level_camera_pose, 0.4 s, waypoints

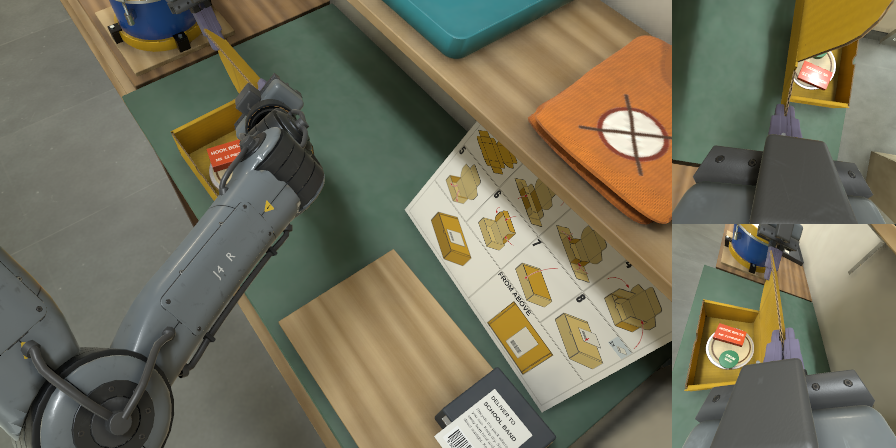R -116 574 568, -20 44 88, 65 -61 45, 6. L -228 650 773, 34 85 -41, -82 6 -57, 2. Base. Camera 1638, 0 87 50, 100 1 0
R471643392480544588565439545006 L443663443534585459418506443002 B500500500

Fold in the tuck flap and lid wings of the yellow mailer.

R469647391493526596538411527000 L443663443534584458418505443000
